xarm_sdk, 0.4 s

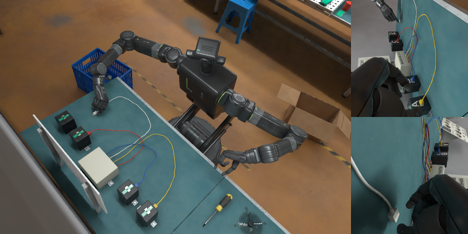R 568 -326 34, 70 5 -71, -8 100 0, 16, tips 15 24 125, 15 69 126, 7 43 74, -10 41 65, -22 40 60. L 395 395 178, 71 0 -71, -1 100 0, 16, tips 15 -25 124, 15 -69 125, 6 -43 74, -10 -40 66, -22 -39 59. Base. Camera 943 493 1221, -47 -34 -82, -70 70 11
right.set_servo_cartesian([568.2, -325.8, 34.5, 180.0, 44.9, -175.6])
right.set_gripper_position(144)
right.move_thumb(14.8, 24.5, 124.6)
right.move_index(15.2, 68.7, 125.6)
right.move_middle(6.6, 42.9, 73.9)
right.move_ring(-9.8, 40.7, 65.5)
right.move_little(-21.8, 39.6, 59.5)
left.set_servo_cartesian([395.1, 394.6, 178.4, -179.7, 44.9, -179.3])
left.set_gripper_position(146)
left.move_thumb(15.2, -24.8, 124.4)
left.move_index(14.6, -69.2, 125.1)
left.move_middle(6.5, -43.3, 73.9)
left.move_ring(-10.1, -40.0, 65.9)
left.move_little(-21.6, -38.6, 59.4)
base.move(0.0, 0.0, 0.0)

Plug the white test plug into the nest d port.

right.set_servo_cartesian([572.7, -326.0, 19.6, 180.1, 44.9, -169.3])
right.set_gripper_position(143)
right.move_thumb(14.6, 23.9, 124.6)
right.move_index(14.4, 68.7, 125.2)
right.move_middle(6.6, 43.0, 73.5)
right.move_ring(-9.6, 40.7, 64.7)
right.move_little(-21.7, 39.6, 59.6)
left.set_servo_cartesian([395.2, 394.5, 178.3, -179.6, 44.9, -179.3])
left.set_gripper_position(145)
left.move_thumb(15.4, -24.8, 124.4)
left.move_index(14.5, -68.6, 125.0)
left.move_middle(6.5, -44.1, 73.5)
left.move_ring(-10.2, -40.7, 65.8)
left.move_little(-21.5, -39.2, 59.6)
base.move(-0.1, -0.2, 0.0)
